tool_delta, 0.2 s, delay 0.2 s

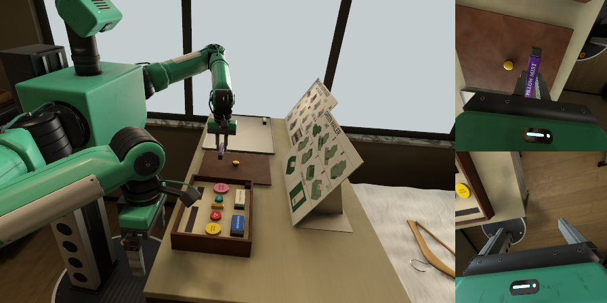R -134 436 387, 0 100 0, -10 0 -100, 110. L 0 548 994, 1 100 0, -100 1 9, 19. Base. Camera 1469, 2 49 87, 100 -4 0

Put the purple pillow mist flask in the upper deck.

R500500500 L601515496500500500494 B500500500
